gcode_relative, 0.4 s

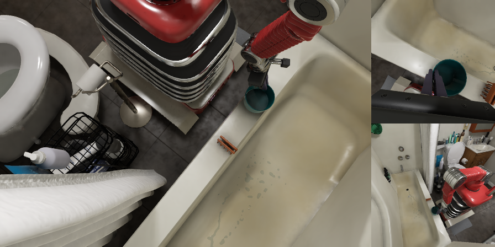R 445 52 480, 34 4 -94, 30 -95 7, 6. Camera 412 -389 1749, -8 11 -99, 78 63 0

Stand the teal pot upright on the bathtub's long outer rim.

G91 G1 X4.6 Y-2.5 Z-7.9 A0.0 B0.0 C0.0 S0.3
